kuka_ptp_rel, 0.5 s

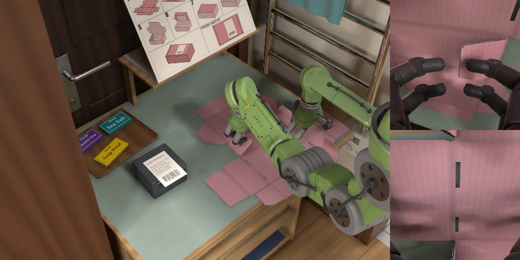R joints -8 0 42 58 43 -123 -39, 524 -134 -4, 1 0 -100, 1 100 0, 126, tips 18 -101 127, 18 103 128, -18 103 128, -18 -103 128. L joints -12 19 36 43 45 -100 -47, 636 16 40, 19 -29 -94, 3 96 -28, 23, tips 18 19 130, 18 -19 130, -18 -19 131, -18 19 131. Torso joints 713. Base. Camera -138 783 1140, 57 -42 -71, -62 -78 -4

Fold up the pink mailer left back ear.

R: PTP_REL {A1 0.00, A2 -0.05, A3 0.03, A4 0.04, A5 0.00, A6 0.00, A7 0.00}
R: SET_index({index_x 0.0, index_y 0.0, index_z 1.3})
R: SET_middle({middle_x 0.0, middle_y -1.0, middle_z 0.2})
L: PTP_REL {A1 -1.03, A2 -0.57, A3 2.03, A4 0.27, A5 -2.61, A6 -2.57, A7 2.01}
L: GRIP(21.6)
L: SET_thumb({thumb_x 0.0, thumb_y -1.2, thumb_z -1.3})
